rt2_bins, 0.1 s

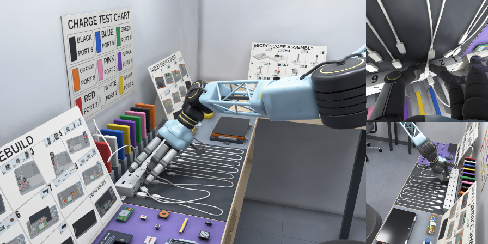R 806 80 37, 55 17 -82, 19 93 32, 5, tips 0 -15 175, 30 109 170, 0 13 177, -30 103 174. Base. Camera 640 1054 574, 7 -93 -36, -100 -8 1

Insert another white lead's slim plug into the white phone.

0 127 129 133 128 128 128 255 128 128 128 128 128 128 128 128 128 128 128 128 128 128 128
